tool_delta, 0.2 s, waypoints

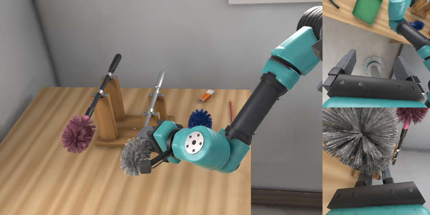R -101 655 779, -73 30 61, -33 -94 6, 25. L 259 431 559, -44 90 9, 6 -7 100, 94. Camera 1575, -6 59 81, 100 10 0

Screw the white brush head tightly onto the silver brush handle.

R502508501548500475500 L500500500
